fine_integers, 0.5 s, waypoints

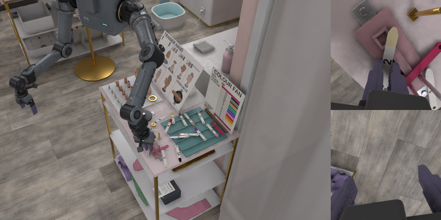R 526 -260 696, 0 0 -100, 0 -100 0, 94. L 471 580 800, -20 10 -98, -22 96 14, 13. Base. Camera 1297 1163 2097, -60 -36 -71, -51 86 0
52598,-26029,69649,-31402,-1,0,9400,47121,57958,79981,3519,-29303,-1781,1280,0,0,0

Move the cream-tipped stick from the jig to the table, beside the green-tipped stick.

52586,-26080,69658,-31405,-1,0,9400,45672,55559,81012,-1761,-29652,-1052,0,-1,2,4
